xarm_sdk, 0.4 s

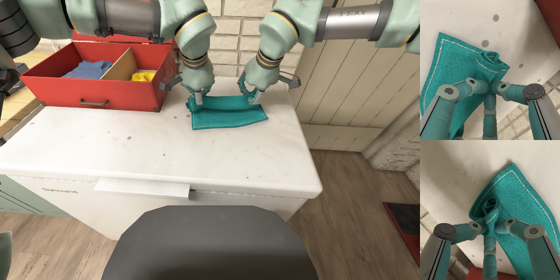R 595 -131 66, 38 6 -92, -53 83 -16, 7, tips 0 -11 144, 10 9 143, -9 5 143. L 581 34 74, 38 0 -92, 40 90 16, 5, tips 0 9 143, 8 -6 143, -10 -6 144. Base. Head 0 48. Camera 105 -1 401, 66 0 -75, 0 -100 0
right.set_servo_cartesian([595.1, -131.0, 66.5, -169.9, 20.3, -143.8])
right.set_gripper_position(44)
right.move_thumb(0.0, -11.3, 143.8)
right.move_index(10.0, 8.6, 143.1)
right.move_middle(-9.2, 5.2, 143.0)
left.set_servo_cartesian([581.2, 33.7, 74.2, 169.9, 20.3, 152.3])
left.set_gripper_position(29)
left.move_thumb(0.0, 9.4, 143.1)
left.move_index(8.2, -5.9, 143.0)
left.move_middle(-10.3, -5.8, 144.5)
base.move(0.0, 0.0, 0.0)
head.move(0.0, 48.0)

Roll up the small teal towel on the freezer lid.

right.set_servo_cartesian([606.5, -132.8, 59.2, -163.3, 29.8, -141.0])
right.set_gripper_position(62)
right.move_thumb(0.0, 7.1, 132.0)
right.move_index(-13.3, -7.7, 124.5)
right.move_middle(14.3, -8.4, 124.8)
left.set_servo_cartesian([592.5, 34.6, 65.7, 163.2, 29.6, 149.5])
left.set_gripper_position(85)
left.move_thumb(0.0, -8.2, 131.8)
left.move_index(-15.8, 8.9, 123.4)
left.move_middle(16.2, 8.9, 123.5)
base.move(0.2, 0.0, 0.0)
